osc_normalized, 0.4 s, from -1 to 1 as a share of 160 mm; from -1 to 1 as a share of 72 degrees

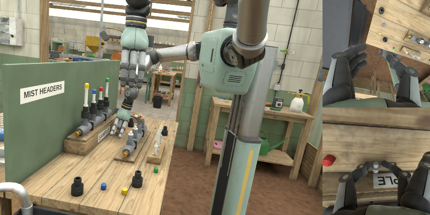R 529 -188 21, 24 4 -97, 11 99 6, 23, tips 0 -21 145, 23 103 129, 0 20 146, -23 103 129. L 494 399 397, -1 0 -100, 0 -100 0, 47, tips 0 33 144, 23 -31 147, 0 -31 147, -23 -31 147. Base. Camera 512 1092 483, -16 -96 -22, -98 14 12

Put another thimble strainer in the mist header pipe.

[0.000, 0.000, 0.000, 0.000, 0.000, 0.000, 0.68, 0.000, 0.020, 0.000, 0.000, 0.000, 0.000, 0.000, -0.019, 0.000, 0.000, 0.000, 0.000, 0.000, 0.000, 0.000, 0.000, 0.000, 0.000, 0.26, 0.000, 0.000, 0.000, 0.000, 0.000, 0.000, 0.000, 0.000, 0.000, 0.000, 0.000, 0.000, 0.000, 0.000, 0.000]
